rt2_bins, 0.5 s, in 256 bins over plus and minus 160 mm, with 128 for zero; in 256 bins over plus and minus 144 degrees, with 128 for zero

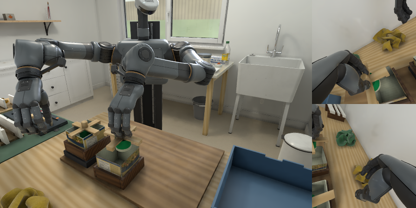R 703 -240 192, -3 11 -99, 98 18 -1, 40, tips 17 19 124, 26 75 125, 6 75 125, -15 75 121. L 706 -10 176, 3 -3 -100, -96 28 -3, 14, tips 16 -32 123, 25 -62 125, 6 -63 124, -14 -58 121. Camera 1181 109 467, -91 -3 -40, -3 100 -1

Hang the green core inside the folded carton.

0 128 128 128 128 128 128 149 128 128 128 128 128 128 128 128 128 128 128 128 123 113 121 128 128 126 255 128 128 128 128 128 128 128 128 128 128 128 128
